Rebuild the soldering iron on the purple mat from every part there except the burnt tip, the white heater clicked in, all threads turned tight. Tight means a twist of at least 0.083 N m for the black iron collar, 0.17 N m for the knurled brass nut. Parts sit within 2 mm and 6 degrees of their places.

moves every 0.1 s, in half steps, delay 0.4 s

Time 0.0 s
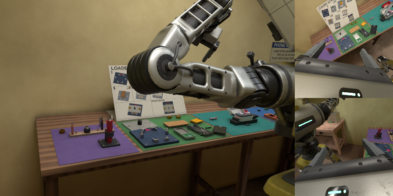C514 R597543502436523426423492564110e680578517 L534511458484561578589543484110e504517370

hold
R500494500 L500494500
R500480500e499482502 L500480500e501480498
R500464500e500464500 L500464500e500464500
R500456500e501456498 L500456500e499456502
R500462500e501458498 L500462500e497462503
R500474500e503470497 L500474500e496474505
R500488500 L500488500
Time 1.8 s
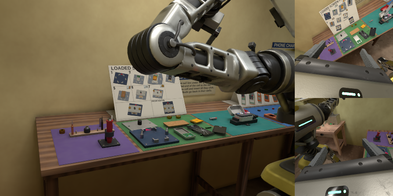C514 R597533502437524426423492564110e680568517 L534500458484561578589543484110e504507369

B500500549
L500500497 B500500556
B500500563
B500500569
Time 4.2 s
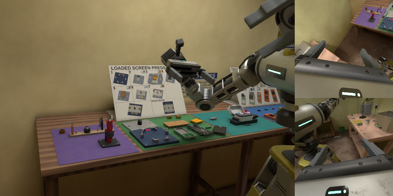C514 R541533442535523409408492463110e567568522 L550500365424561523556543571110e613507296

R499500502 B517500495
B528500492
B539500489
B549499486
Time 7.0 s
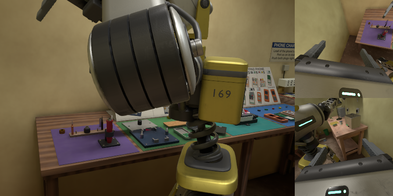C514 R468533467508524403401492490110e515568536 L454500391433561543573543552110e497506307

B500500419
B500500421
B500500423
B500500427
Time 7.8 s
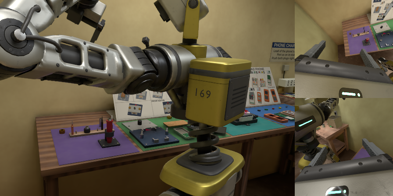C514 R492533495464523410407492535110e565568536 L446500432459561568589543514110e447506338

B500500466
R498500499 B500500476
L500500497 B500500486
R498500499
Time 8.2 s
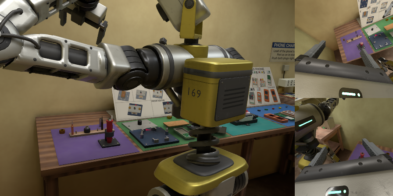C514 R505533502448523418415492552110e585568529 L448500449473561574590543498110e432506356

hold
hold
hold
hold
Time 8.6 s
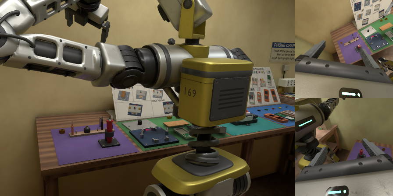C514 R511533504442523422419492558110e592568525 L450500456479561576590543491110e426506365

L499500502
L495500503501500496500
L488502505502498491500
L481502510503496487500
L477504515503496484500
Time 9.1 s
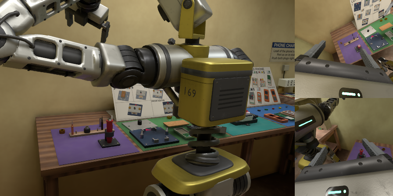C514 R511533504442524422419492558110e592568525 L450500456479561576590543491110e426507365

L472508521503496481500
L467514527501496477500
L464520533501496474500
Re500500500 L466528539499496473500e474544543
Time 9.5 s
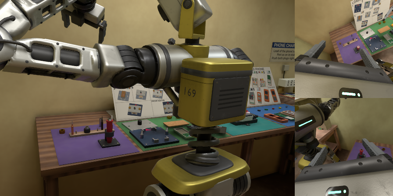C514 R511533504442524422419492558110e592568525 L447501457482561577593537493110e424509367

L468536546498496472500e472548555
L472542557495496472500e472544563
L478554565489496472500e474544570
L490558570487498475500e478540578
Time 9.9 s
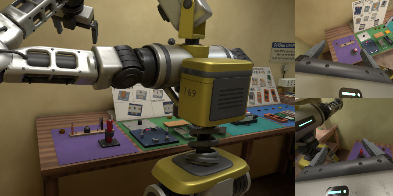C514 R511533504442524422419492558110e592568525 L440504463491563577598520496110e420516373

L501566575483500480500e482532582
L512570579480502483500e487530586
L522574579479502487500e493524589
L531576577477502493500e497518590
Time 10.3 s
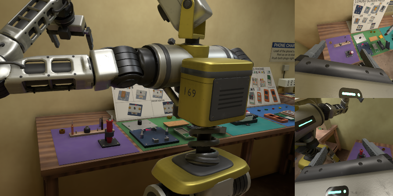C514 R511533504442524422419492558110e592568525 L435514476502567574600499498110e414526386

L540576574477504499500e503510589
L545574567478504505500e508506589
L546570560478504510500e512500584
L545566552480504511500e514494576
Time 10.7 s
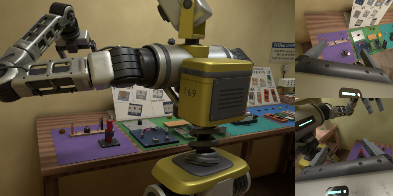C514 R511533504442524422419492558110e592568525 L438530493512577563599487497110e411533404

L544562543483504514500e518494571
L540556537484504518500e518494562
L532546530487504518500e518490555
L527538523488504516500e518490547
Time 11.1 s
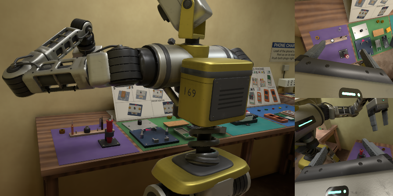C514 R511533504442524422419492558110e592568525 L447545507510587548600491496110e412534424

L521532518491502513500e516494537
L517526514494502513500e514492530
L511518509497502510500e510492522
L506508505498502506500
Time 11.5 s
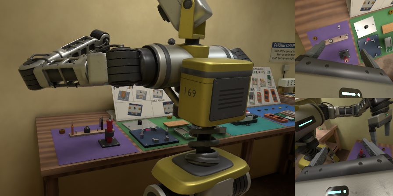C514 R511533504442524422419492558110e592568525 L455556515500593538600503494110e416532438

L502504501
hold
hold
L504520511493500499460
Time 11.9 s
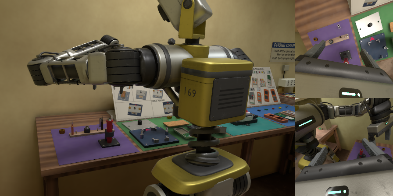C514 R511533504442524422419492558110e592568525 L458561517492594534599511492110e419531445

L505542525484498497460
L507568541474498493460
L509584548468498491460
L509584545470500492460
L507574538474500493486
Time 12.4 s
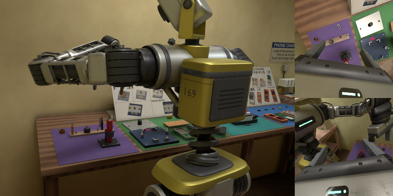C514 R511533504442524422419492558110e592568525 L458563518492595532599511491102e420531446

L505554525481498494500
L503536515487498497500
L502518507
L502506501
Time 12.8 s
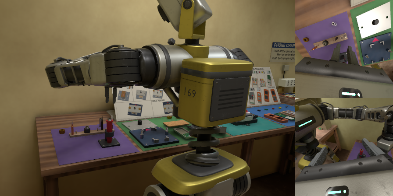C514 R511533504442524422419492558110e592568525 L460579527497599511600504491022e429535458

hold
hold
hold
L500518500
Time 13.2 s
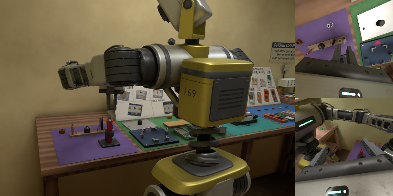C514 R511533504442524422419492558110e592568525 L461588531500600500600500492018e436538464

L500538500
L500550500
L499552502
L500546500
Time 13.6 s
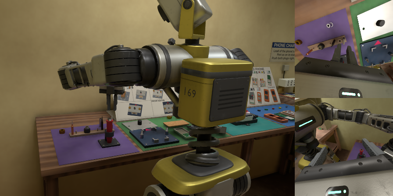C514 R511533504442523422419492558110e592568525 L461588531500600500600500492018e435538464

L500534500
L498518499
L500506500
hold
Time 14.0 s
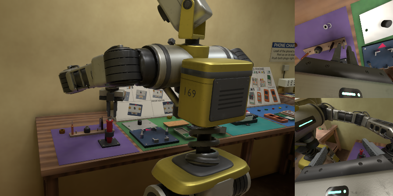C514 R511533504442524422419492558110e592568525 L461597531500600500600500492018e436542463

L500500500500500500482
hold
hold
hold
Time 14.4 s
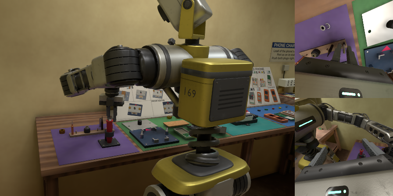C514 R511533504442524422419492558110e592568525 L461602531500600500600500492018e437544463

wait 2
L500482500
L501460498
L501436490
L501422474
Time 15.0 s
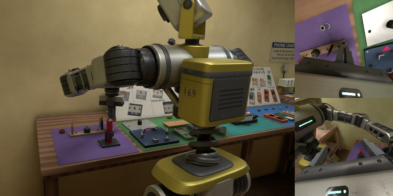C514 R511533504442523422419492558110e592568525 L461602531500600500600500492004e437544463

L504424453
L505436433
L505442423
L507446419e458476454
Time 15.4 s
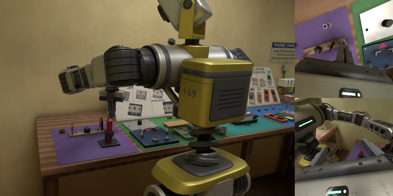C514 R511533504442523422419492558110e592568525 L461594530500600501600500492004e435541463

L506454416e458466451
L506464413e459464446
L505478420e465468449
L506490431e474480457
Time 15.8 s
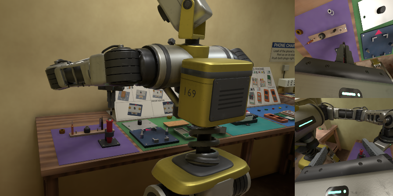C514 R511533504442523422419492558110e592568525 L462580518500600501600500492004e427536455

L505500451
L503502469
L500502484
hold
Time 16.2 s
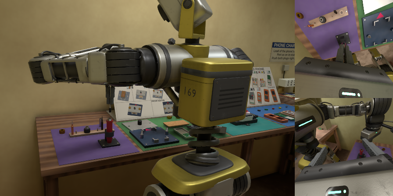C514 R511533504442523422419492558110e592568525 L463571500500600501600500492004e418529444

L500502500
hold
hold
hold
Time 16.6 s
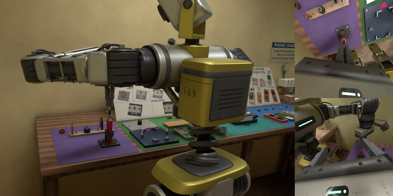C514 R511533504442523422419492558110e592568525 L464571492500600500600500492004e416528439

L500512500
L500524500
L500524500
L500518500
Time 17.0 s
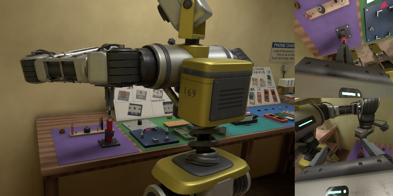C514 R511533504442523422419492558110e592568525 L464572492500600500600500492004e416528439

L500516500
L500520500
L500522500
L500520500
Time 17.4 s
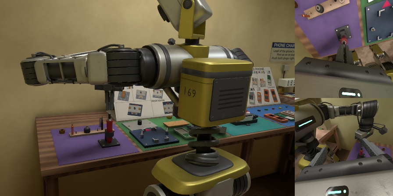C514 R511533504442524422419492558110e592568525 L464576492500600500600500492004e416530439

L500518500
hold
hold
hold
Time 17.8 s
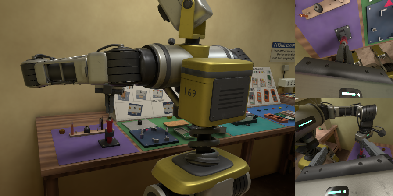C514 R511533504442524422419492558110e592568525 L464578492500600500600500492004e416532438

L500510500
L500502500500500500517
hold
L500500500
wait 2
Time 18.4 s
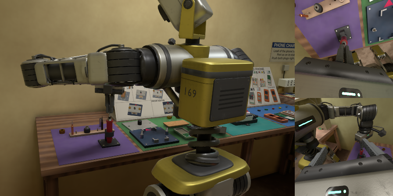C514 R511533504442524422419492558110e592568525 L464578492500600500600500492004e416532439

hold
L500478500500494500500
L499454502500486500520
L495430506500478500500
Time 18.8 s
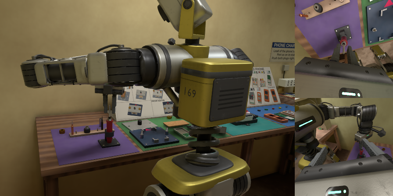C514 R511533504442523422419492558110e592568525 L464579492500600500600500492021e416532439

L484422513498474499500e499448507
L461452533498470499500e499452504
L440498551500468500500e498480499
L435540555500468500500
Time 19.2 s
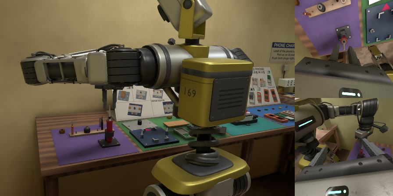C514 R511533504442523422419492558110e592568525 L464572492500600501600500498040e416530439

L439564550500470500500
L445578545500470500500
L447582544502468501500
L449584544502468501500
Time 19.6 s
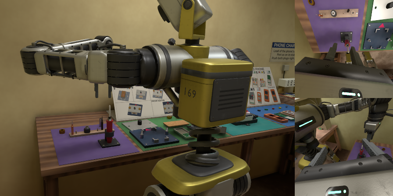C514 R511533504442523422419492558110e592568525 L454565500500600500598500521041e416522440

L452584541502470501500
L460578534502474501500
L471568525500478500500
L483552514500484500500
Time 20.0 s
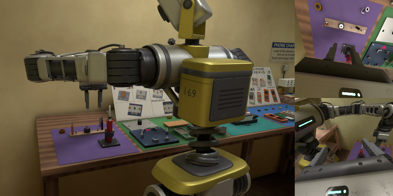C514 R511533504442524422419492558110e592568525 L442581510501600500590500543041e417528442

L493536505502490501500
L499518502502494501500
hold
hold
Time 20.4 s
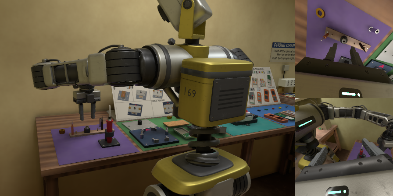C514 R511533504442524422419492558110e592568525 L435597516501600499581500559041e420535446

hold
hold
L499514502
L500528503
L502538501
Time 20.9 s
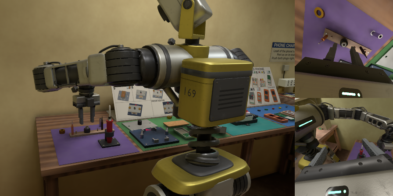C514 R511533504442524422419492558110e592568525 L434600517500600500579500562041e421537446

L500538500
L500534500
L500524500
L500512500
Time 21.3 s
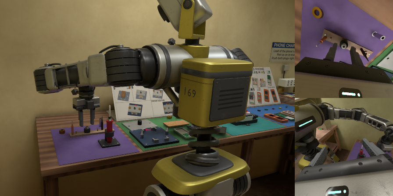C514 R511533504442524422419492558110e592568525 L434604517500600500579500562041e422538447

hold
hold
L500500500500500500460
L500500500500500500460
